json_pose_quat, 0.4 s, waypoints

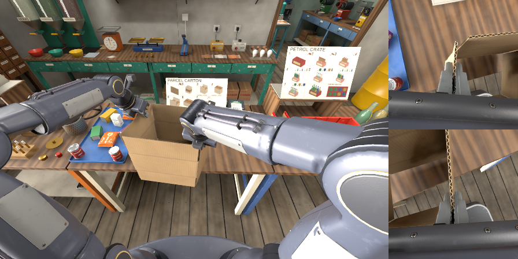R 437 -31 1134, 38 -11 -92, -33 -94 -2, 3. L 585 216 1154, 45 -21 -87, -34 -94 5, 3. Base. Head 0 45. Camera 54 2 1594, 71 0 -71, 0 -100 0
{"right": {"position": [0.437, -0.031, 1.134], "rotation": [0.022, 0.965, -0.165, 0.202], "gripper": 0.003}, "left": {"position": [0.585, 0.216, 1.154], "rotation": [0.069, 0.953, -0.158, 0.249], "gripper": 0.003}, "base": [0.000, 0.000, 0.000], "head": [0.000, 0.785]}

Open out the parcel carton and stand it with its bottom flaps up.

{"right": {"position": [0.497, -0.071, 1.134], "rotation": [-0.022, 0.976, 0.100, 0.192], "gripper": 0.000}, "left": {"position": [0.610, 0.241, 1.154], "rotation": [-0.021, 0.964, 0.095, 0.246], "gripper": 0.000}, "base": [0.001, 0.000, 0.000]}
